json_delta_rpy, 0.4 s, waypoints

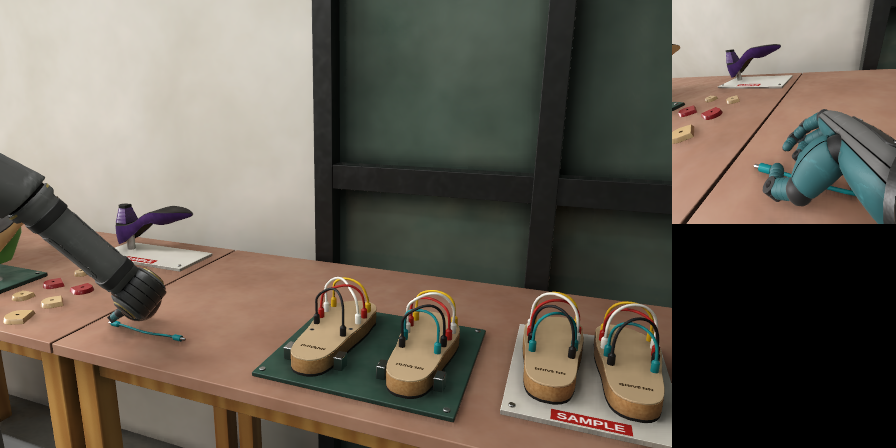R 489 152 30, 2 78 -62, 100 -3 0, 10, tips 14 23 91, 14 56 91, 5 36 62. Base. Camera -231 -589 454, 89 38 -26, 39 -92 -1

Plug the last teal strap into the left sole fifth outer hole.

{"arm": {"position": {"x": 1.8, "y": 24.2, "z": -26.5}, "rotation": {"roll": -0.2, "pitch": -0.3, "yaw": 0.0}, "grip": 0.08, "thumb": {"thumb_x": 0.0, "thumb_y": 4.0, "thumb_z": 0.0}, "index": {"index_x": 0.0, "index_y": -3.5, "index_z": 0.0}, "middle": {"middle_x": -0.1, "middle_y": 0.1, "middle_z": -0.1}}, "base": {"forward": -0.1, "left": 0.3, "turn_left": 0.0}}
